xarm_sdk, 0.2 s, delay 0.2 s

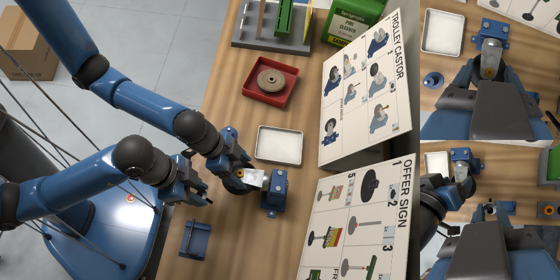R 512 -66 200, 49 9 -87, 18 -98 0, 29. L 595 51 113, 58 -1 -82, 1 -100 1, 70. Base. Camera 615 -342 962, -13 48 -87, 98 21 -3
right.set_servo_cartesian([512.0, -65.5, 199.7, -179.9, -30.0, 10.2])
right.set_gripper_position(259)
left.set_servo_cartesian([595.4, 51.3, 113.2, 179.0, -35.2, 1.0])
left.set_gripper_position(635)
base.move(0.0, 0.0, 0.0)

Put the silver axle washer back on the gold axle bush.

right.set_servo_cartesian([514.1, -62.4, 199.4, -179.9, -29.5, 10.7])
right.set_gripper_position(0)
left.set_servo_cartesian([587.5, 53.5, 122.1, 179.6, -35.2, -0.9])
base.move(-0.1, -0.1, 0.0)
